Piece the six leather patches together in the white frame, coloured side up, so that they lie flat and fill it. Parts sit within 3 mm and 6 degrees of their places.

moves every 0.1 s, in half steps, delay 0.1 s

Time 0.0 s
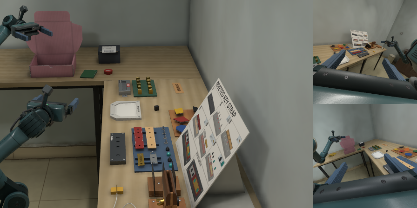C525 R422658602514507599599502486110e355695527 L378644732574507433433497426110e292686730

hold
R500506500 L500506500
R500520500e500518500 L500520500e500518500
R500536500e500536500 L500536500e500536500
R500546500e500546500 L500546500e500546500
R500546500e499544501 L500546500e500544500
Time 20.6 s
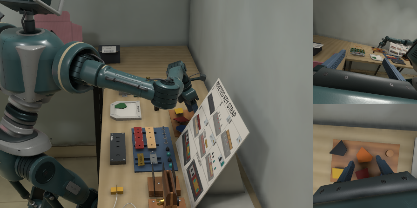C525 R541712687537592512539496408064e509655606 L356657775600507496496497400110e292698718

R510526502e503500509
R511528503499500501500
R507524504
R506518503
R504514501
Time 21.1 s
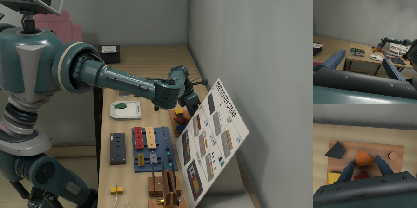C525 R543717687536593511539496408064e509656608 L356657775600507496496497400110e292698718

R503508500
hold
hold
R500500500500500500485
hold
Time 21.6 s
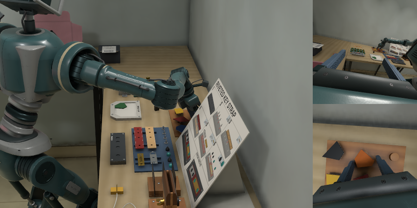C525 R544719688536593511539496408061e509657608 L356657775600507496496497400110e292698718

hold
hold
hold
R500492500500500500495
R497480500
R496462499
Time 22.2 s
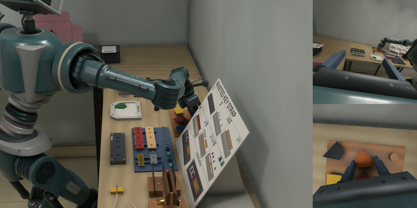C525 R544718688536593511539496408053e510657608 L356657775600507496496496400110e292698718

R496452499
R497466500
hold
R500500500
hold
R500496500500498500500
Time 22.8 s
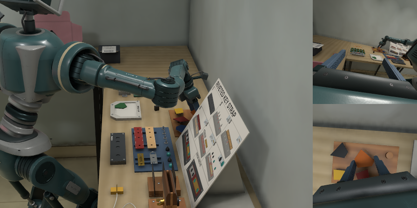C525 R543710687536593511539496408053e510655607 L356657775600507496496496400110e292698718

R496484501497492500500
R486472503494484500500
R466462508489468500500
R446460511486452500500
R429462516482434498500
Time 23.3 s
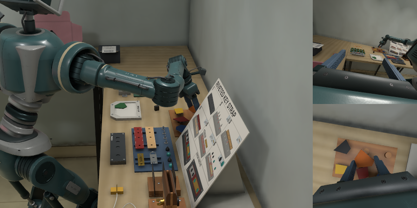C525 R538704688535593512554491416053e510653607 L356657775600507496496497400110e292698718

R419468518480422497500
R414476520482414493500
R414482520482410490500
R414490520480410491500
R415496519477410491500
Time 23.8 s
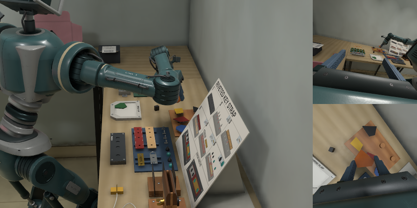C525 R516697693530594519594475476053e510652609 L356657775600507496496497400110e292698718

R418502519479412490500e508504528
R418504519479410490500e510504533
R416508520480410491500e509504541
R416512518479410493500
R416516518475412497500
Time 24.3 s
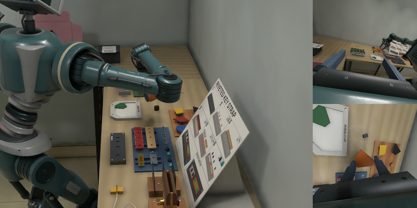C525 R495698698521595522578470555053e513654618 L356657775600507496496496400110e292698718

R415520516470414501500
R415528516469416508500
R421534513469420511500
R432540511474430514500
R446544511481442513500
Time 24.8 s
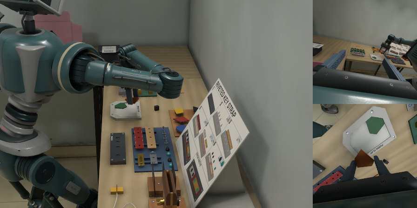C525 R475704701508599508523490597053e513658635 L356657775600507496496497400110e292698718

R467542507490460507500
R483536503496476504500
R494522500500490503500
hold
R500500500500500500500
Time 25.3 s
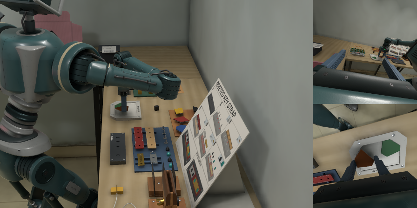C525 R467714703500600500491500600053e511663642 L356657775600507496496497400110e292698718

hold
R500502500
R501510501
R501518504
R501522504
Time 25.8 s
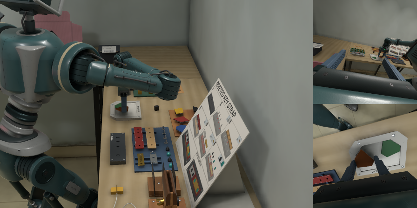C525 R467714703500600500491500600053e511663642 L356657775600507496496497400110e292698718

R500518503
R500514500
R500510500
R500508500
hold
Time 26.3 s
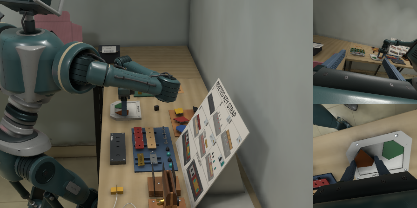C525 R467719703500600500491500600053e511665642 L356657775600507496496496400110e292698718

R499500499
R499500496
hold
hold
hold
